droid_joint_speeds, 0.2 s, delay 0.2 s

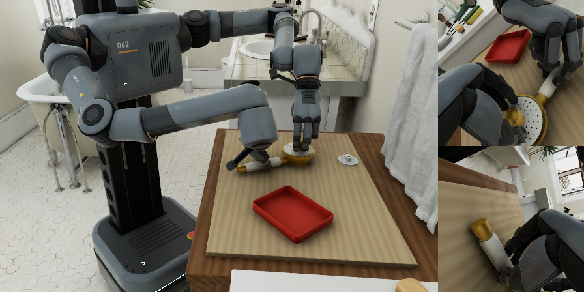R joints 61 17 -38 68 104 -96 -116, 548 85 34, 7 54 -84, -95 30 12, 14, tips 16 25 123, 24 57 125, 6 55 125, -14 43 56. L joints 68 80 -71 116 86 -44 9, 585 177 70, 0 0 -100, -71 70 0, 34, tips 17 -21 123, 26 -72 125, 6 -72 124, -13 -40 67. Torso joints 516. Camera 1071 -498 490, -68 56 -47, 64 77 -1

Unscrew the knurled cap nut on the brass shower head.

[0.00, 0.00, 0.00, -0.01, 0.00, 0.00, -0.01, 1.00, 0.000, 0.000, 0.000, 0.000, 0.000, 0.000, 0.000, 0.000, 0.000, 0.000, 0.000, 0.000, -0.04, -0.65, 0.42, -1.06, 0.96, -1.33, -2.37, 0.65, 0.000, 0.000, 0.000, 0.000, 0.000, 0.000, 0.000, 0.000, 0.000, 0.000, 0.000, 0.000, 0.000]
